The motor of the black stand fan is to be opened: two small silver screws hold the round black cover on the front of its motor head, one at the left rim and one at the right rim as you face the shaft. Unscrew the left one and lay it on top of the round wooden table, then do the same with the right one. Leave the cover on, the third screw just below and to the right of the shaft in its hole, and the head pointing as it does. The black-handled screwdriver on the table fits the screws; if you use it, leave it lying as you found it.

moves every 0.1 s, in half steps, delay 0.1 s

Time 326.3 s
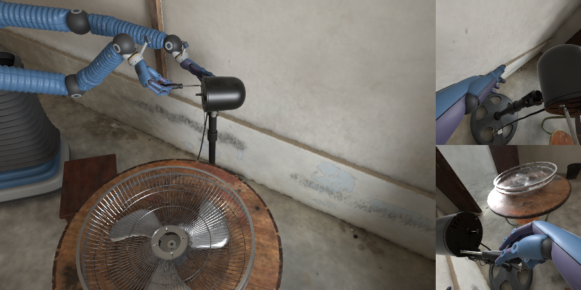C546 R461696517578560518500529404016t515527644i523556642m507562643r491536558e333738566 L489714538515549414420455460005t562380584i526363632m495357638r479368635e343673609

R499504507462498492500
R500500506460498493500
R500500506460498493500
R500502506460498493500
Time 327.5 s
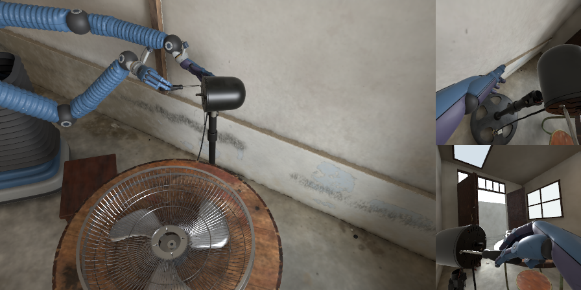C546 R461698517586543473501446416016t515527644i523556642m507561643r491536558e320767542 L489714538515549414420455460005t562380584i526363632m495357638r479368635e343673609

R502504499462496492500
R501504502462498492500
R500504500459498491500
R502504499459498491500
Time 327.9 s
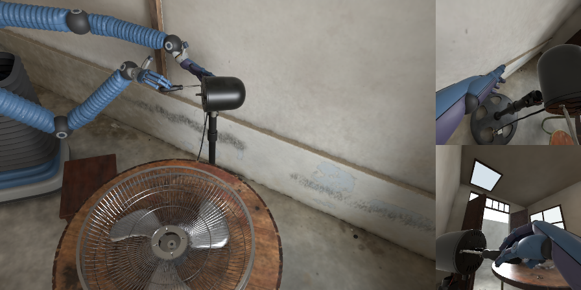C546 R461698517589530465499424435016t515527644i523556642m507561643r491536558e318774528 L489714538515549414420455460005t562380584i526363632m495357638r479368635e343673609

R501504497460498493500
R501502497460498493500
R503502497460498493500
R501502497460498493500
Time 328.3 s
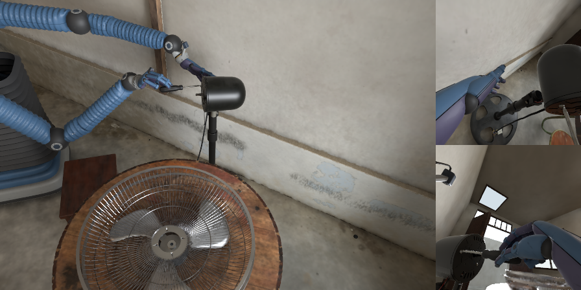C546 R461699516590514459496409460016t515527644i523556642m507561643r491536558e317779511 L490714538515549414420455460005t562380584i526363632m495357638r479368635e343673609

R501502497460498493500
R503502492460496493500
R501500493460496493500
R502500495460498493500
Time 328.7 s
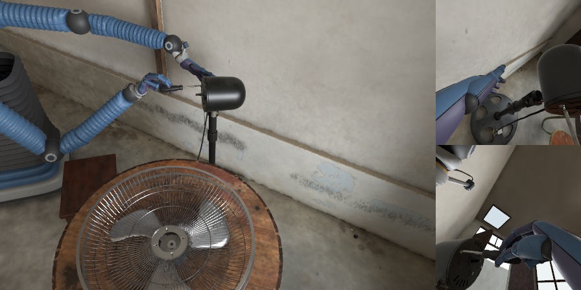C546 R461699516591497459491401487016t515527645i523556642m507561643r491536558e316781492 L490714538515549414420455460005t562380584i526363632m495357638r479368635e343673609

R503500497460498493500
R502498495460498493500
R503498492460498493500
R502498495460498493500
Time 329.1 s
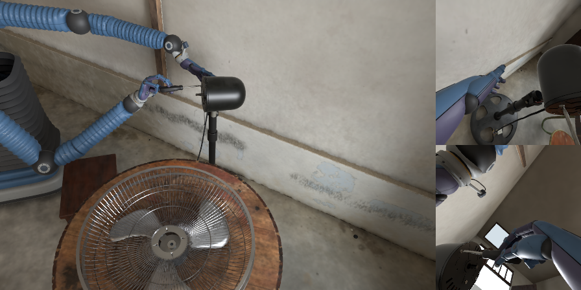C546 R461700515591481463486402516016t515527645i523556642m507561643r491536558e318778473 L490714538515549414420455460005t562380584i526363632m495357638r479368635e343673609

R502498495460498493500
R503496492460498493500
R502496490460496493500
R502494490461496494500
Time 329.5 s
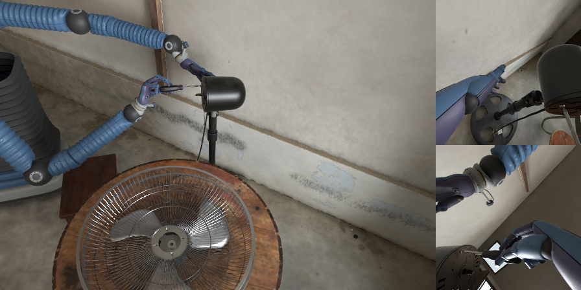C546 R461700515590467471481412543016t515527645i523556642m507561643r491536558e320771453 L490714538515549414420455460005t562380584i526363632m495357638r479368635e343673610

R503492492461498494500
R503492492460498493500
R501492493460498493500
R501492493458498493500
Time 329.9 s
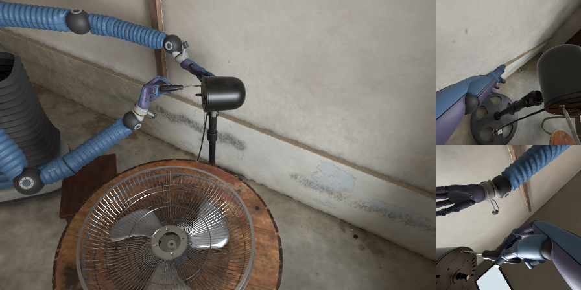C546 R461699514589457484477428566016t515527645i523556642m507561643r491536558e322760435 L490714538515549414420455460005t562380584i526363632m495357638r479368635e343673610

R502494495467498494500
hold
hold
hold
